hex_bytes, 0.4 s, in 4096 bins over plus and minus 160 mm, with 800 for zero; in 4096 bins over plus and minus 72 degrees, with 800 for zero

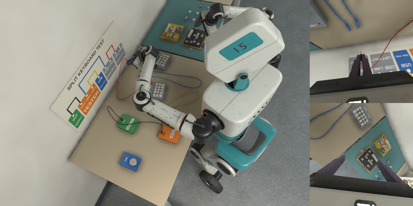R 128 1037 1028, -27 91 31, -24 -37 90, 128. L -320 1097 920, -67 65 35, -46 0 -89, 8. Base. Camera 2017, -12 87 48, 99 14 0

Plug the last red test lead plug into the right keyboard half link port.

8008008008008008000009654807127F87FC80AFFB800800800
